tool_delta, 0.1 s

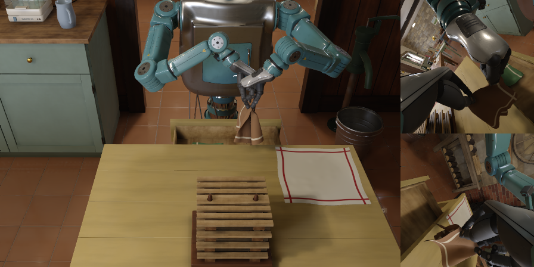R 169 801 1197, 0 87 -49, 100 0 0, 0, tips 14 39 125, 16 52 126, 6 45 62. L 170 782 1132, 0 99 -17, 100 0 -1, 0, tips 16 -40 124, 16 -55 125, 7 -45 63. Base. Camera 1779, 0 62 78, 100 0 0

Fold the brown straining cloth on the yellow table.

R490494506501493500501t503522491i504479491m500500500 L490495497501499500500t502483493i504518492m500500500
